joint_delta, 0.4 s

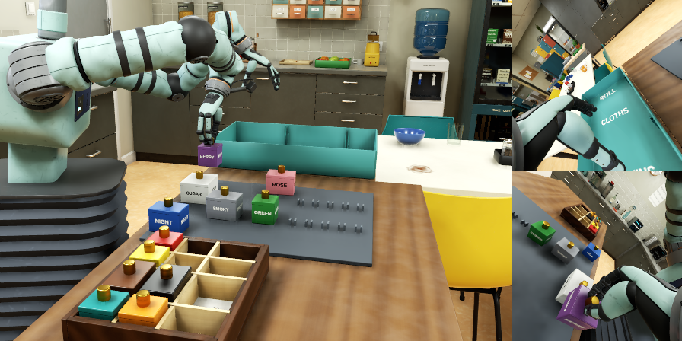R joints 111 23 -93 82 -111 137 -29, 408 -21 144, 1 0 -100, -57 -82 -1, 11, tips 11 26 105, 19 49 106, 4 50 106. L joints 61 44 -12 103 94 -136 85, 565 244 240, 0 0 -100, -100 0 0, 81, tips 13 10 103, 18 -89 104, 3 -90 105. Torso joints 243. Base. Camera 357 -1286 438, 12 95 -28, 99 -12 1

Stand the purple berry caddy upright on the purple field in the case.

R515708484703501495489489t500512497i499494498m500494497 L499500501500499500499500 B500500500
